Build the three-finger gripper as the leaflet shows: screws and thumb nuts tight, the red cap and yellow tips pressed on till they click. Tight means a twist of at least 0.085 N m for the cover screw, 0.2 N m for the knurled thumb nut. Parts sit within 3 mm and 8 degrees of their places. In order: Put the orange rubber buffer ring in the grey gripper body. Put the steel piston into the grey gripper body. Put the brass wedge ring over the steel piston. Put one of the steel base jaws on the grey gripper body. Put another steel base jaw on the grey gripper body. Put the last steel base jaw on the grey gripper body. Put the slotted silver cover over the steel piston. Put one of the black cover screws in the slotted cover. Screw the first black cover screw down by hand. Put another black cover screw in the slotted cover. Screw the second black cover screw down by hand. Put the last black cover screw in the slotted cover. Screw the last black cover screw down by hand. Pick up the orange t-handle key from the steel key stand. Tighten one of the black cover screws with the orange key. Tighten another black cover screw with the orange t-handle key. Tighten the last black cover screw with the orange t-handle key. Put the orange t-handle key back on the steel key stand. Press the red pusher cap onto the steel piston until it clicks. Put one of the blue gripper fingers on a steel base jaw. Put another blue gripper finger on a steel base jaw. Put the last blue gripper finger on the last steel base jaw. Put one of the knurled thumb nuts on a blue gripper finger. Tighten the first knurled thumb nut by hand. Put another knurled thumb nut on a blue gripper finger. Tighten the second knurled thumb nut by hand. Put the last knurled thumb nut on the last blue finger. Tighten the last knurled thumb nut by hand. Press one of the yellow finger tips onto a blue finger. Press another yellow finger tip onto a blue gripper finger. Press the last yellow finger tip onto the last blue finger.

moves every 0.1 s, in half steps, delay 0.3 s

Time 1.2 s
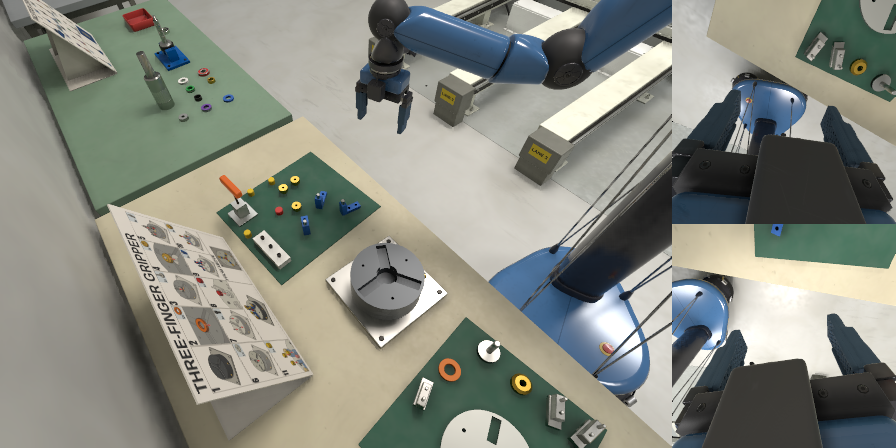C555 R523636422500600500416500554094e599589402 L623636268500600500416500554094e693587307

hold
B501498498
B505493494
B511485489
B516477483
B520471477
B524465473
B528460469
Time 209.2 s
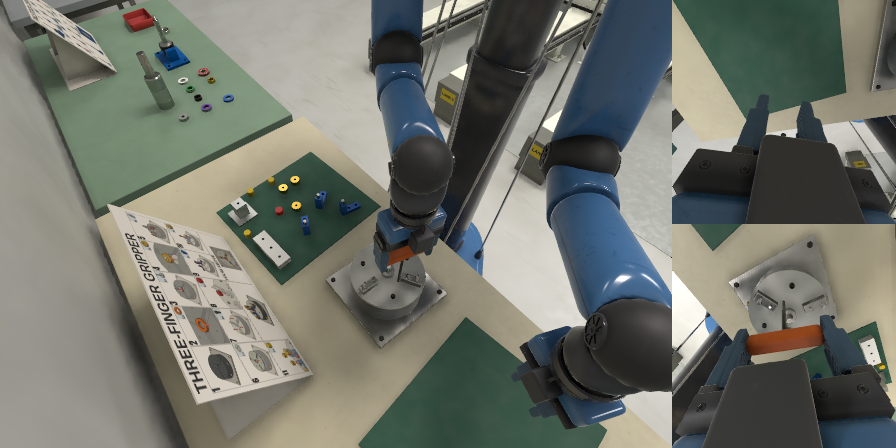C555 R527639334500600499408500460079e527592414 L564637276500600500474500596035e589598350

R516492538500474500500
R513506528500482500500
R507512517502490501500
R502514505
R500512500
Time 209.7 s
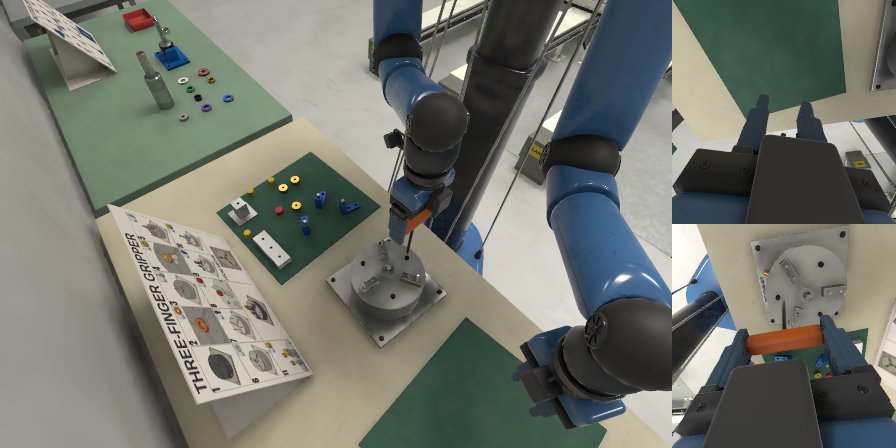C555 R532634347500600499424500435079e528598424 L564637276500600500474500596035e589598350

R500506500
R500504500498500499500
hold
hold
hold
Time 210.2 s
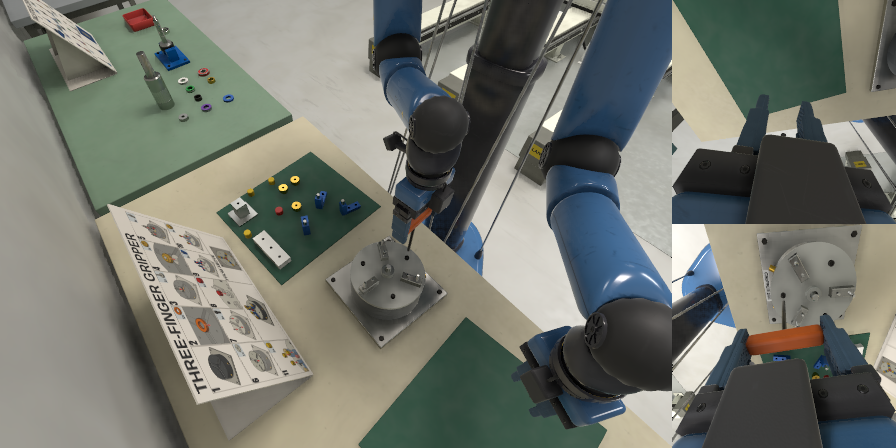C555 R533637349500600500427500431079e529599427 L564637276500600500474500596035e589598350

R500504500500494500500
R500508500500490500500
R500508500500490500500
R500508500500490500500
R499508502500490500500
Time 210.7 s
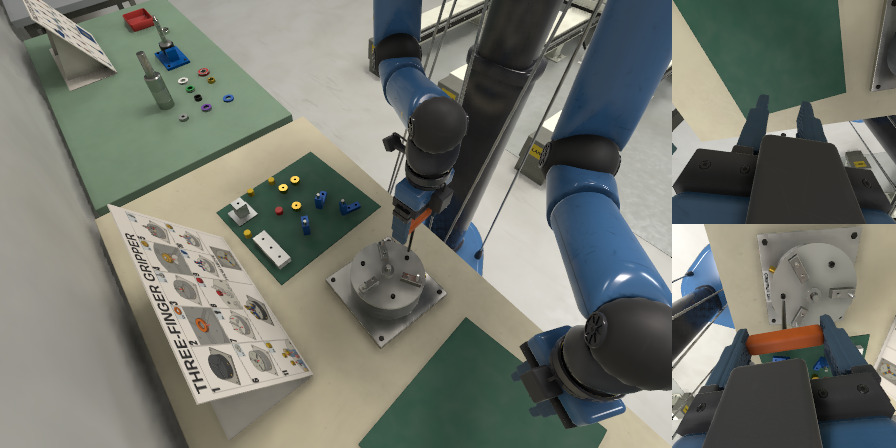C555 R533638349500600499429500430079e529599427 L564637276500600500474500596035e589598350

R499508502500490500500
R500508500500490500500
R500510500500488500500
R500510500500488500500
R500508500500490500500
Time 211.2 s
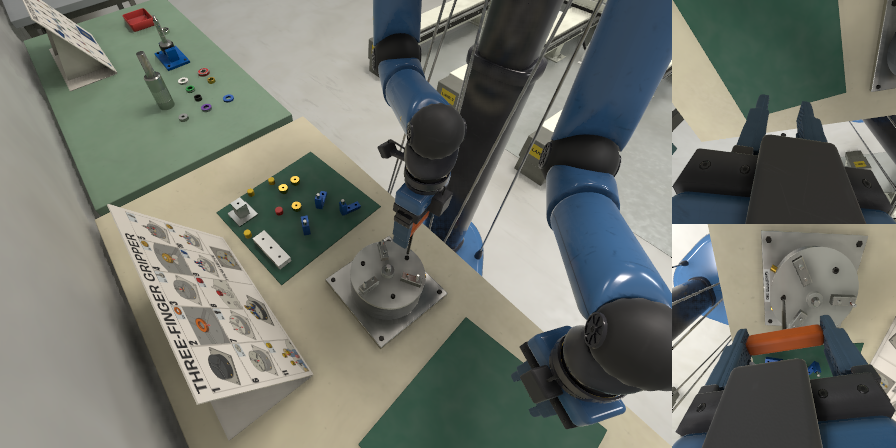C555 R533641350500600500436500423079e529599428 L564637276500600500474500596035e589598350

R499508502500492500500
R501508503500494500500
R502506501
R500506500
R500508500
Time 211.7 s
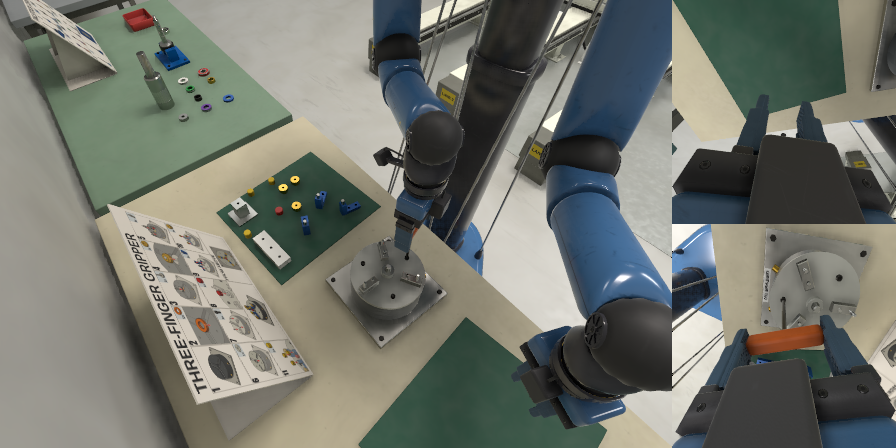C555 R533644349500600500444500417079e528599428 L564637276500600500474500596035e589598350

R500508500
hold
hold
R499502502500542500500
R499502502500584500500
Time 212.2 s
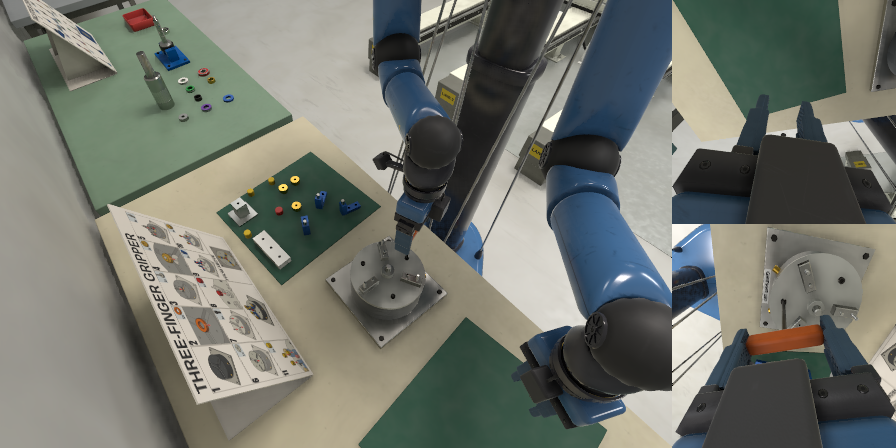C555 R533645349500600500445500416079e529599428 L564637276500600500474500596035e589598350

R500502500500598500500
R500502500502600501500
R500502500500600500500
R499502502500600500500
R499502502500600500500
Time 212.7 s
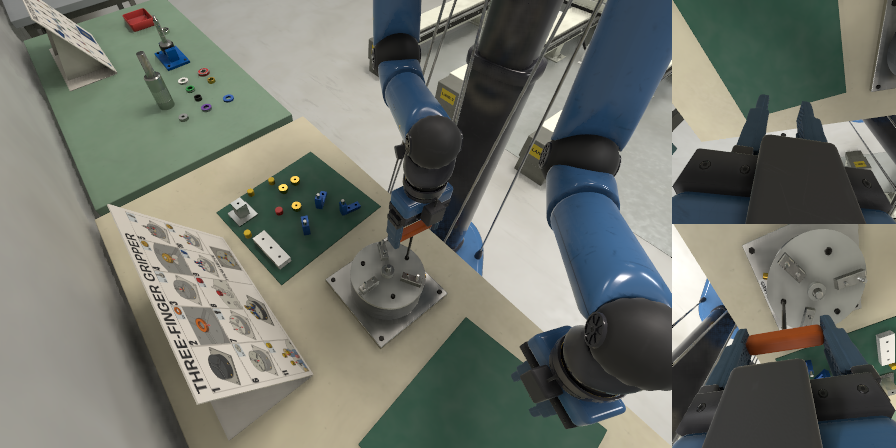C555 R533645349500600500408500462079e529599429 L564637276500600500474500596035e589598350

R499502502500598500500
R500502500502598501500
R500502500502600501500
R499502502500598500500
R499502502500598500500
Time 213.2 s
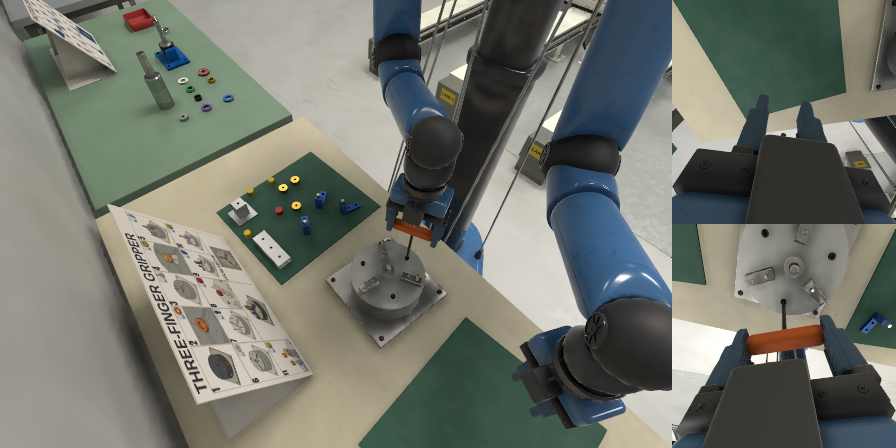C555 R533645350500600500415500553079e529599429 L564637276500600500474500596035e589598350

R499502502500598500500
R499502502500592500500
R500502500500558500500
hold
hold
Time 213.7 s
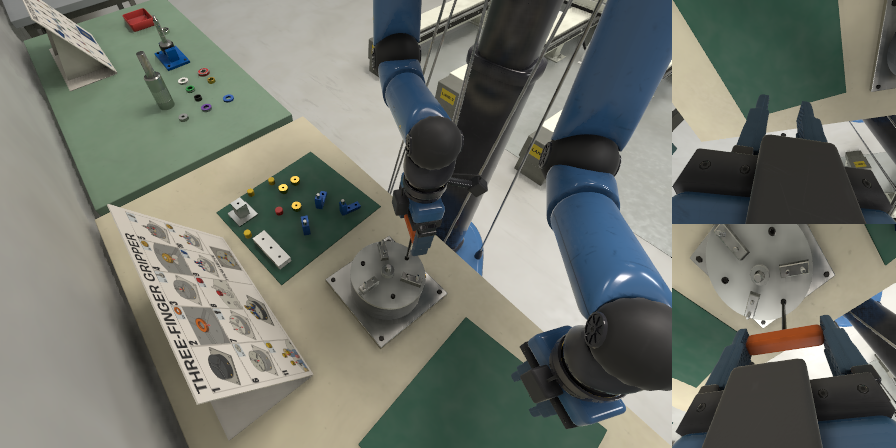C555 R533645350500600500501500600079e529599428 L564637276500600500474500596035e589598350

hold
R500502500500488500500
R500502500500476500500
R499498502500482500500
R499492502500492500500
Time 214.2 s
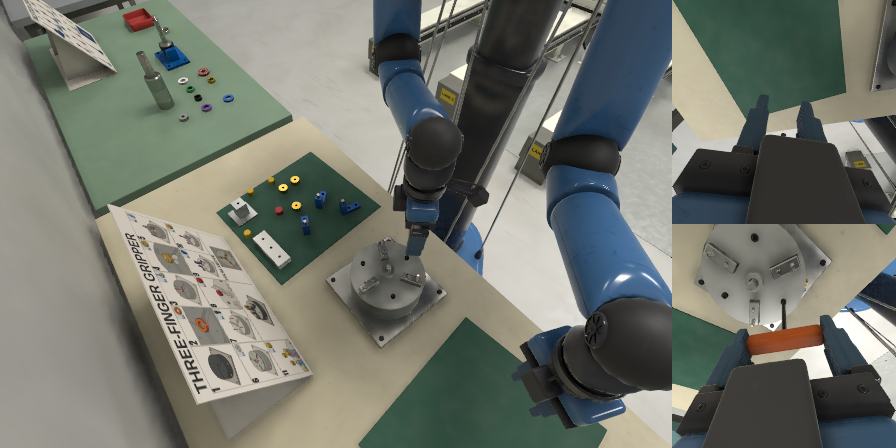C555 R533645350500600500509500600079e529599428 L564637276500600500474500596035e589598350

R500488500
R500484500
R497470503
R487456506500496500500
R457460519500490500500
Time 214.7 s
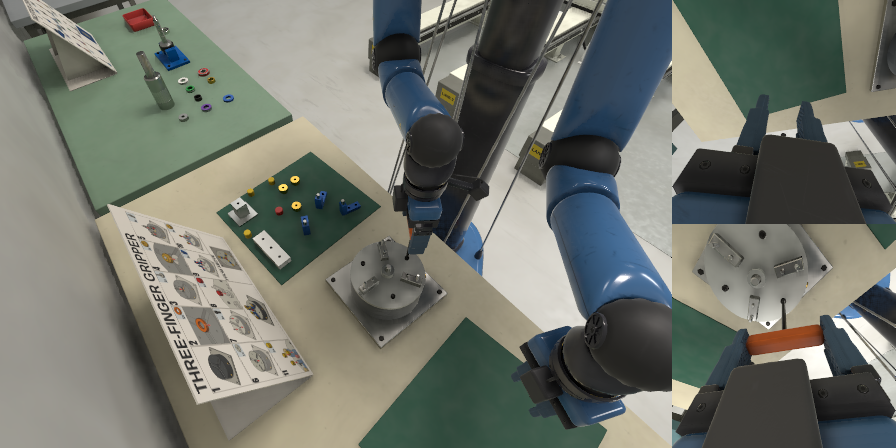C555 R533643350500600500498500600079e529599428 L564637276500600500474500596035e589598350

R427474531500486500500
R411490540502484501500
R405502545502482501500
R403506546500480500500
R403508544500480500500
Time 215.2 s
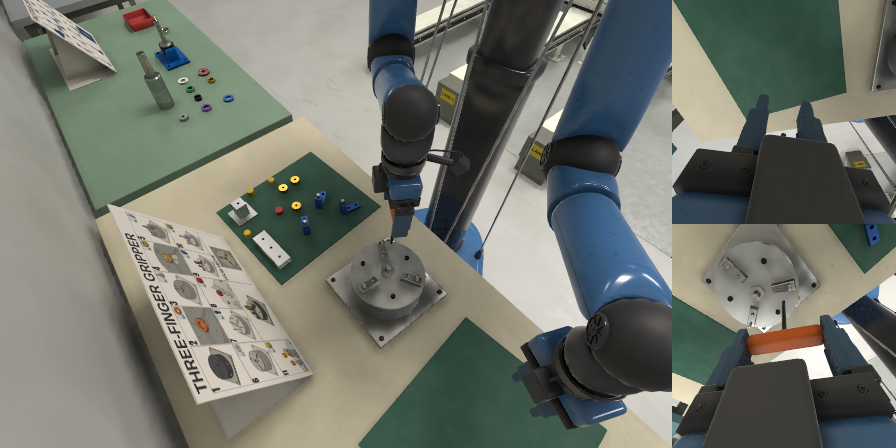C555 R522635355500600500490500600079e526600430 L564637276500600500474500596035e589598350

R403508544501480503500
R403506544501480503500
R403506544500480500500
R402506543500480500500
R401506545499480502500
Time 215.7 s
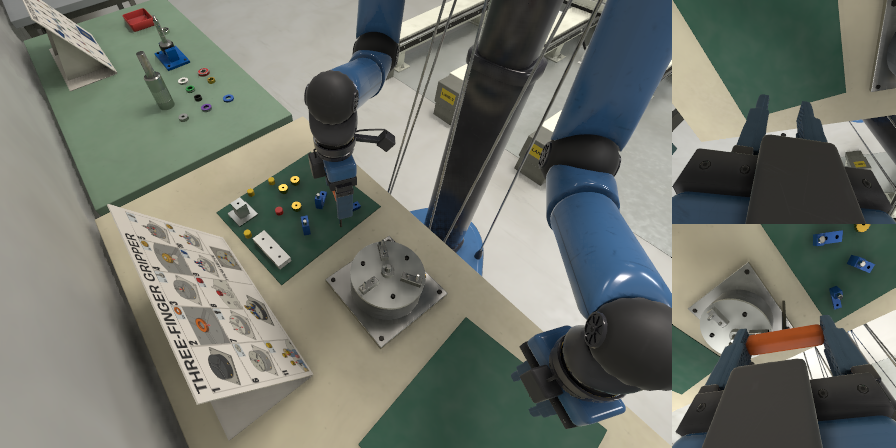C555 R495637367500600500472500596079e519603438 L564637276500600500474500596035e589598350

R402504543499480502500
R402504543501482503500
R402506543501482503500
R403506544499480502500
R402506543500480500500
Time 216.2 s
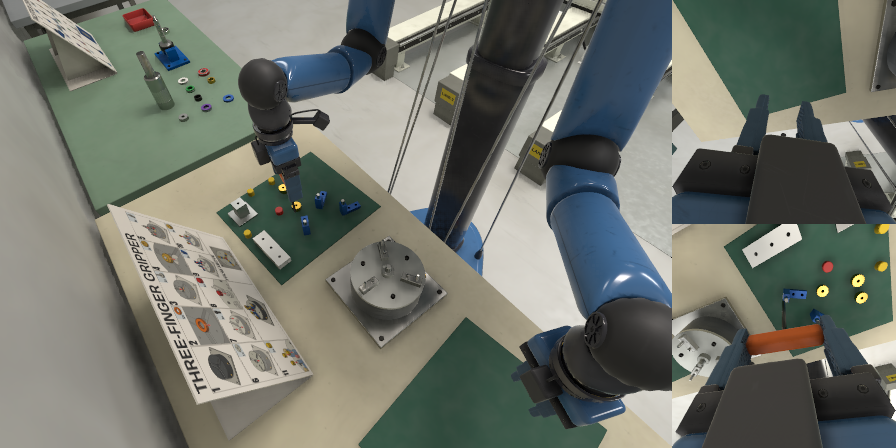C555 R468638379501600500454501589079e512603442 L564637276500600500474500596035e589598350

R402506543502480501500
R404508542501480503500
R420518535499484502500
R440528525499490502500
R467530514501494503500
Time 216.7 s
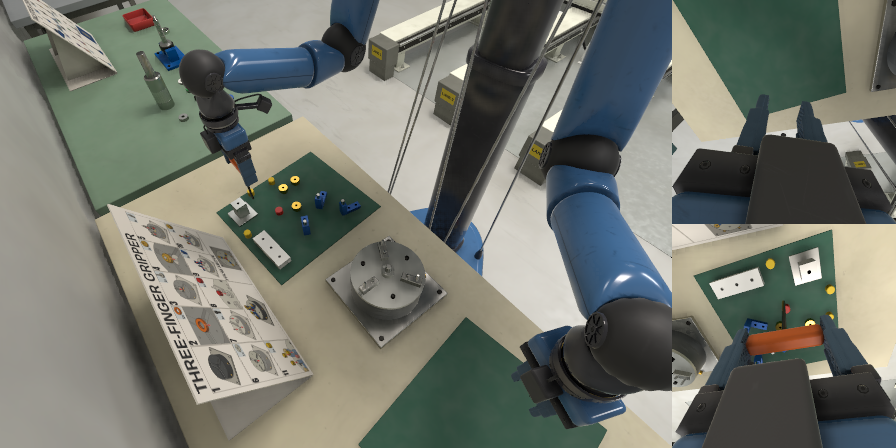C555 R441640392501600500438500578079e501600441 L564637276500600500474500596035e589598350

R490524505
R500516500
R503508499
R501504498
R500502500
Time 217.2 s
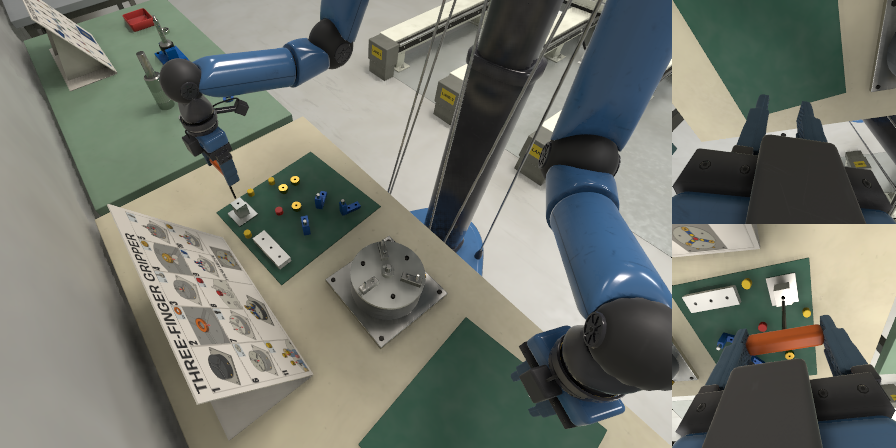C555 R430648397500600501432499574079e495598441 L564637276500600500474500596035e589598350

hold
hold
R500510500498500499500
R501522503
R501520503
R500514500
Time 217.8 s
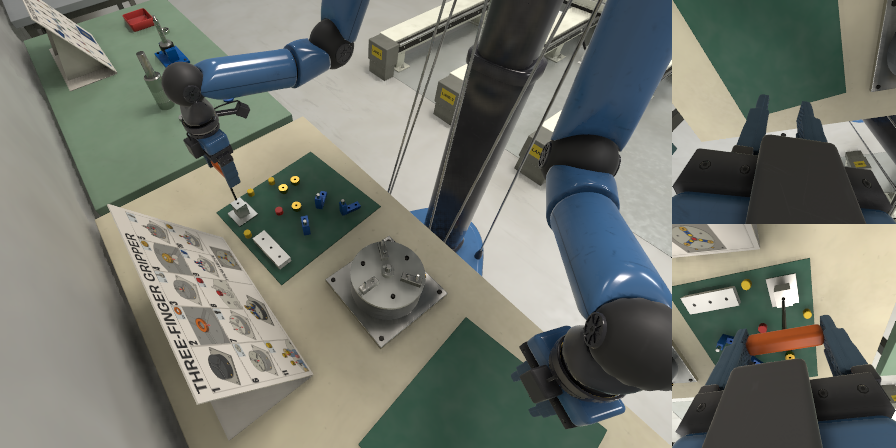C555 R430648397500600501432499574079e495598441 L564637276500600500474500596035e589598350

R500512500
R500512500
R500516500
R502522501
R502528501
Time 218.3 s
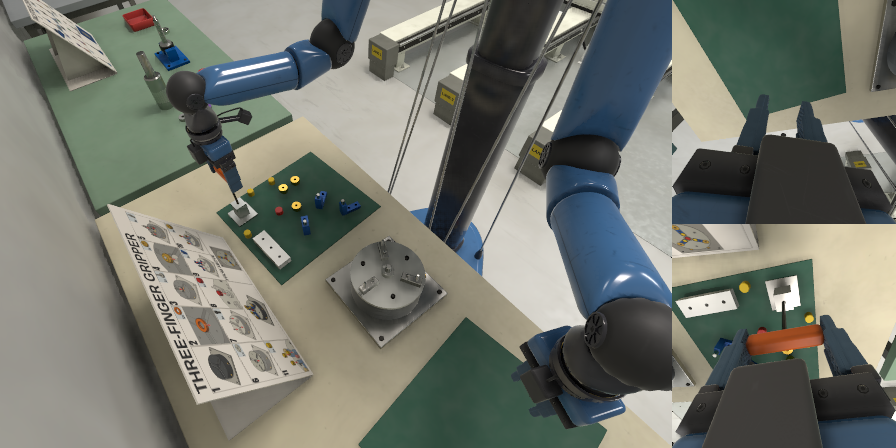C555 R430654397500600500432500574079e496598442 L564637276500600500474500596035e589598350

R500532500
R500528500
R500520500
R500510500
hold
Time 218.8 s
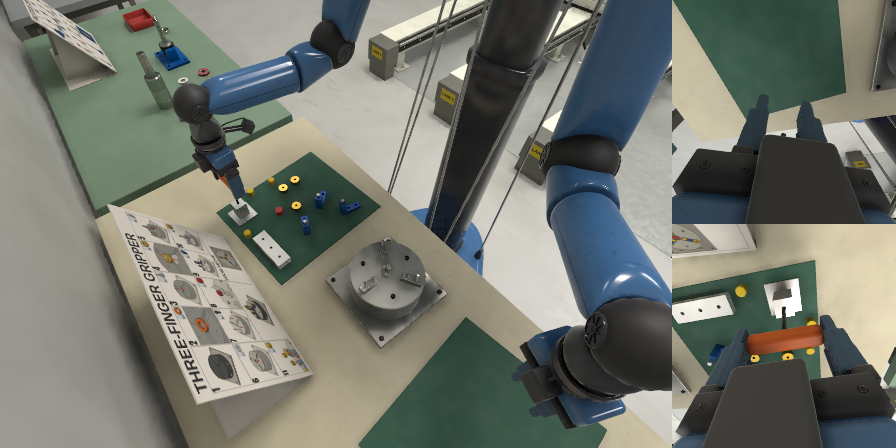C555 R430660397500600500432500574079e496598442 L564637276500600500474500596035e589598350

hold
R499500502500500500515
hold
hold
hold
R502496501
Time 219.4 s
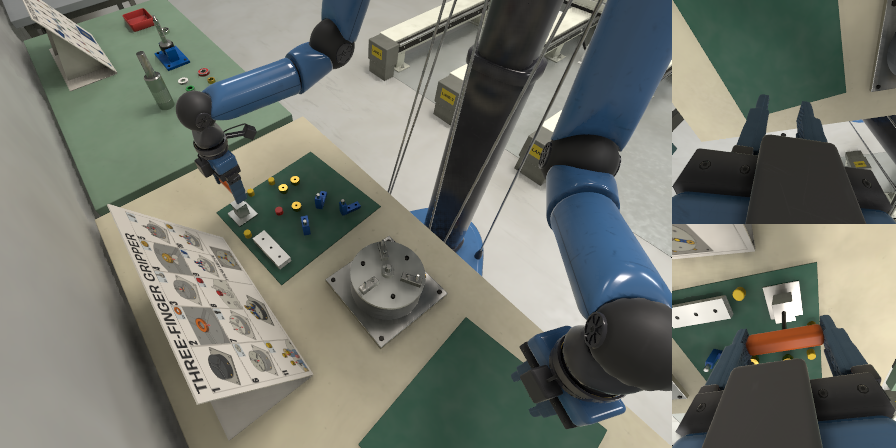C555 R430663397500600500432500574079e495598442 L564637276500600500474500596035e589598350

R502476501
R500452500
R500430500
R503420497
R512440479
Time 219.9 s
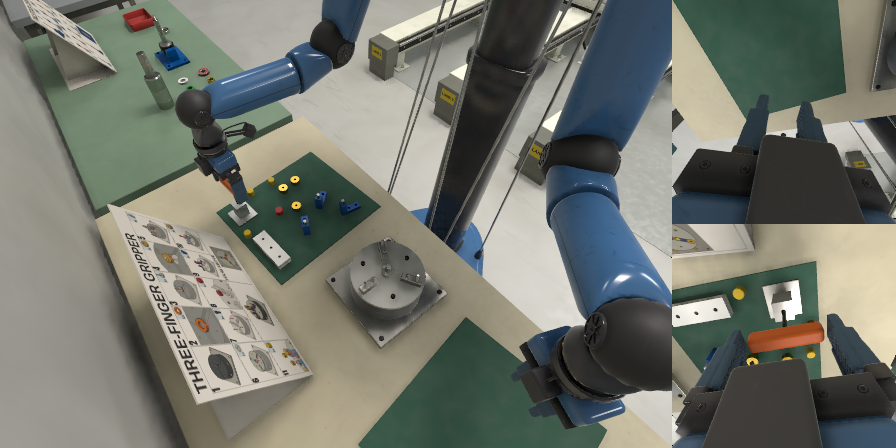C555 R430661397500600500432500574094e496598442 L564637276500600500474500596035e589598350

R524474464501500498460
R543518481501500498460
R561552507500500500460
R572566519500500500460
R573566522500500500468
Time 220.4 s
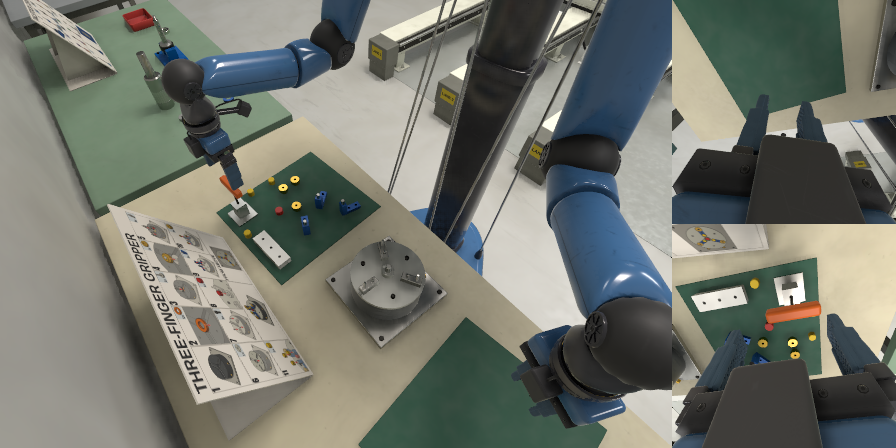C555 R433646393500600500432500574094e496598440 L564637276500600500474500596035e589598350

R563566520
R550564514
R531558507498500499500
R516552504
R506544502
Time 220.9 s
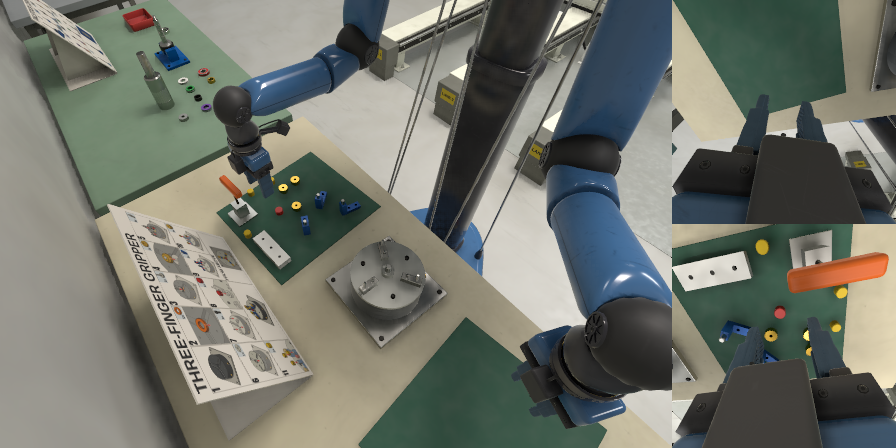C555 R450662397500600500432500574045e510604449 L564637277500600500474500596035e589598350

R502538501
R500532500
R500530500
R500522500
R500514500
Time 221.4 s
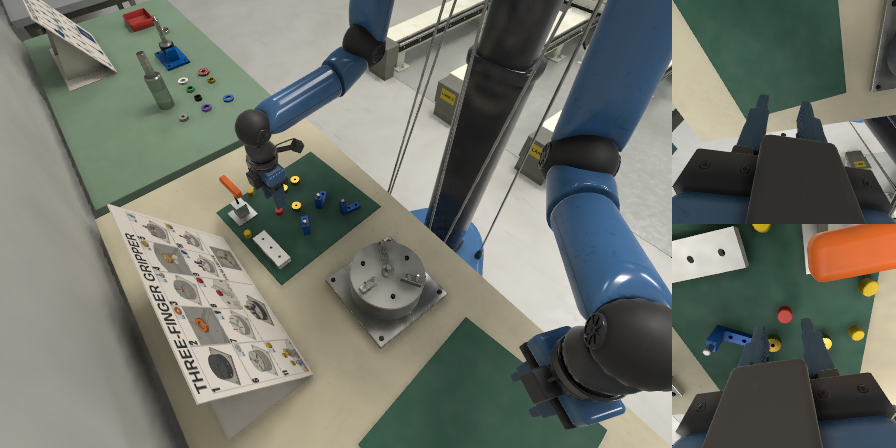C555 R455676397501600500432501574039e513604451 L564637276500600500474500596035e589598350

R500506500
R500502500
hold
hold
R499516502
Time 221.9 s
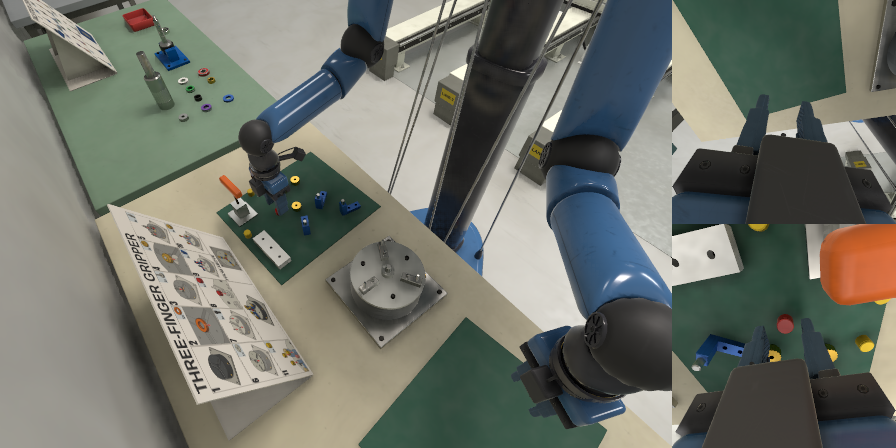C555 R455682397501600500432501574039e512604450 L564637276500600500474500596035e589598350

R499532504501500503500
R499528502
R500514500
R500506500
R502504501
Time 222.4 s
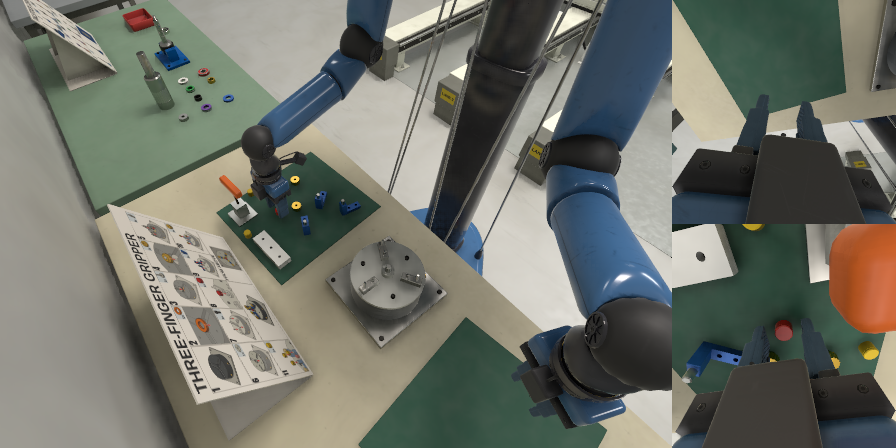C555 R455686398500600500432500574039e512604449 L564637276500600500474500596035e589598350

hold
hold
R499500502500500500471
hold
R500500500
hold
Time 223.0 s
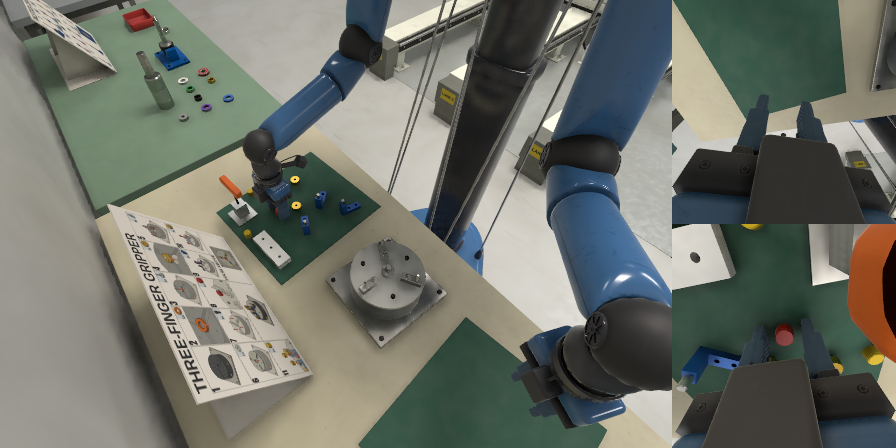C555 R455688398500600500432500574039e511604449 L564637276500600500474500596035e589598350

hold
hold
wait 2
R503476499
R508452494
R529442479
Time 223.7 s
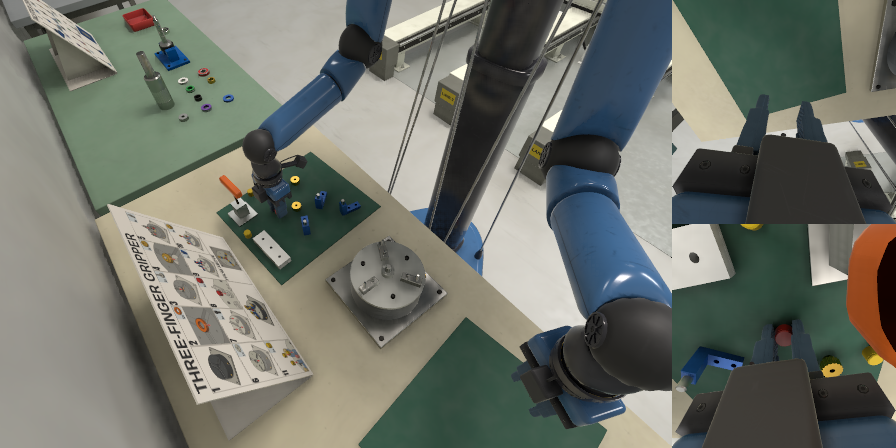C555 R455688398500600500432500574020e511604449 L564637276500600500474500596035e589598350

R551440459
R567450443
R577462434
R582466432
R582468432
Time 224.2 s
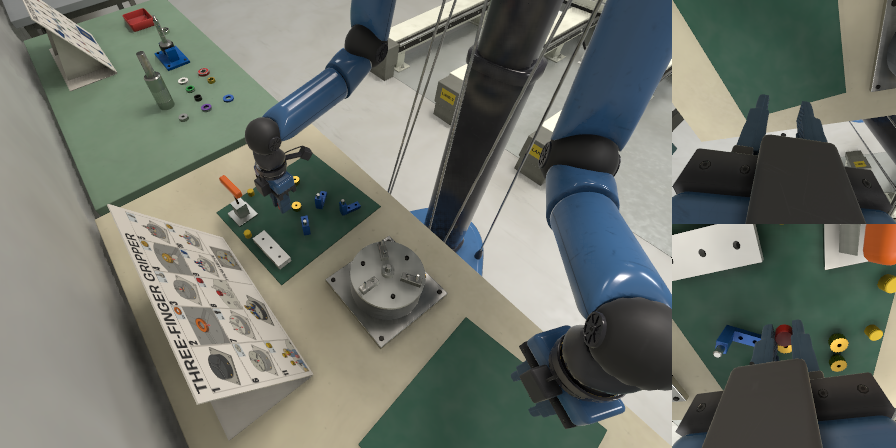C555 R461676393499600500432499574020e515605451 L564637276500600500474500596035e589598350

R580468431
R582468432
R582466432
R582466432
R580468431
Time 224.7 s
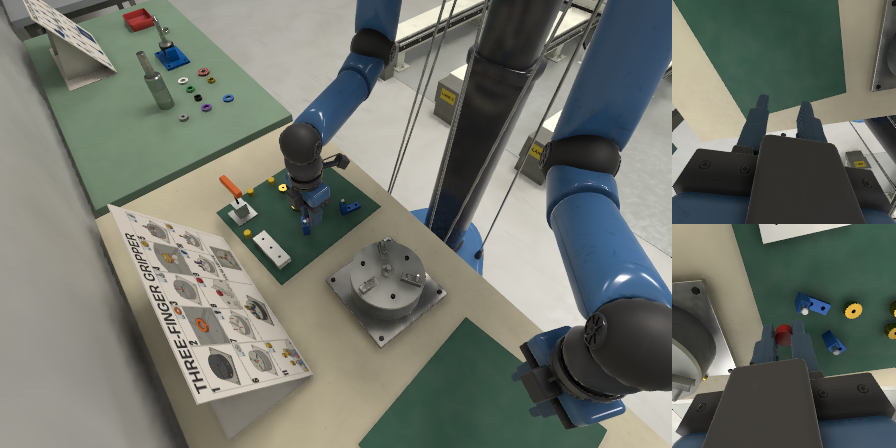C555 R485666372499600500432499574020e519604444 L564637276500600500474500596035e589598350

R579468433
R582466432499500497500
R579470435
R570484442
R557498453
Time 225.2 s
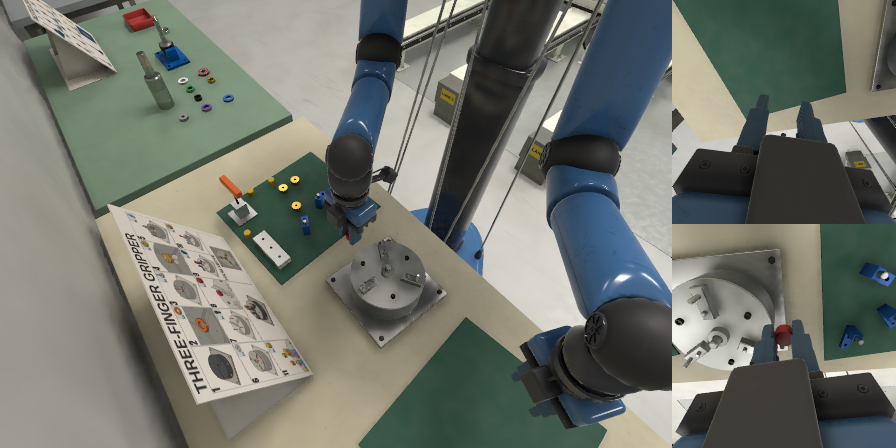C555 R505658355499600500432499574020e521601434 L564637276500600500474500596035e589598350

R534512472
R512522490
R501518498
R499510502
hold
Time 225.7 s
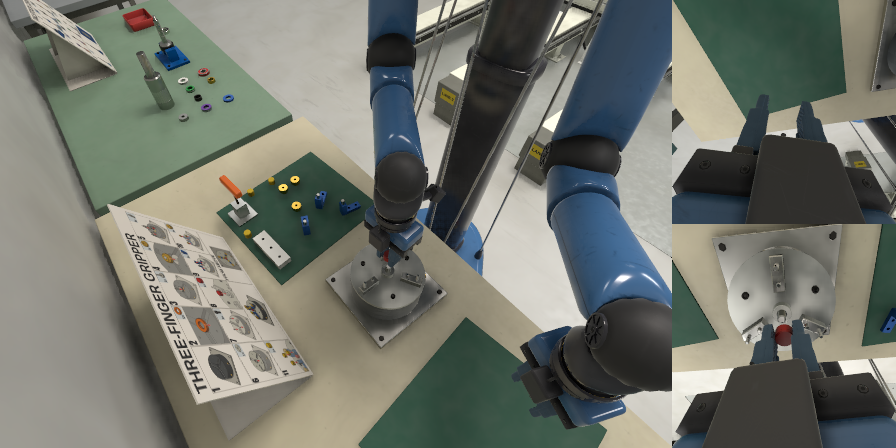C555 R522655341500600500432500574020e525596421 L564637276500600500474500596035e589598350

R499502502
hold
hold
R500500500
hold
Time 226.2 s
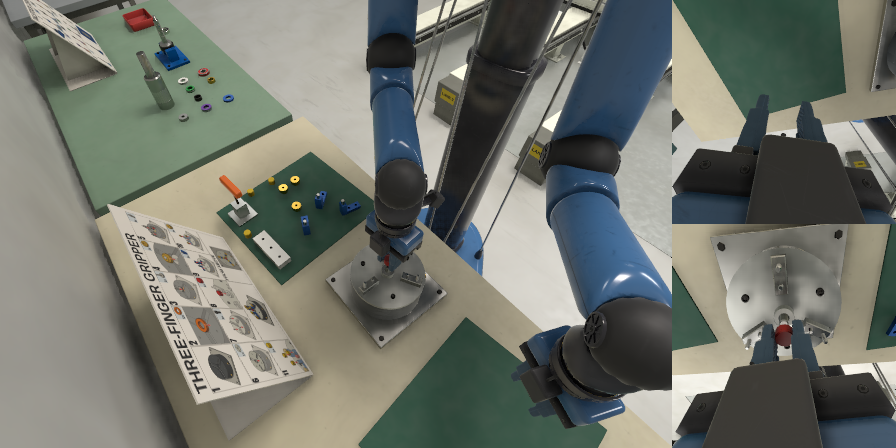C555 R522658341500600500432500574020e525596421 L564637276500600500474500596035e589598350

R500502500
R502512501
R502520501
R502518501502502501500
R500514500
R500512500
